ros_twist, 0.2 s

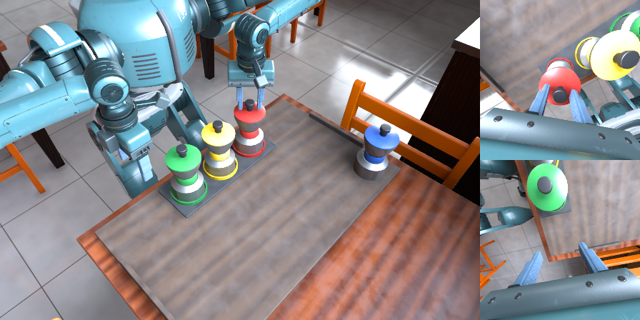R 293 -228 227, 0 0 -100, 100 0 0, 70. L 292 119 179, 0 0 -100, -70 -71 0, 39. Base. Camera 785 -415 793, -46 46 -76, 71 70 0

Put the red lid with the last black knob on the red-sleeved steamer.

right_twist: {linear: {x: 0.000, y: 0.000, z: 0.000}, angular: {x: 0.00, y: 0.00, z: 0.00}}
right_gripper: {position: 0.070}
left_twist: {linear: {x: 0.000, y: 0.000, z: 0.035}, angular: {x: 0.00, y: 0.00, z: 0.00}}
left_gripper: {position: 0.039}
cmd_vel: {linear: {x: 0.000, y: 0.000}, angular: {z: 0.00}}
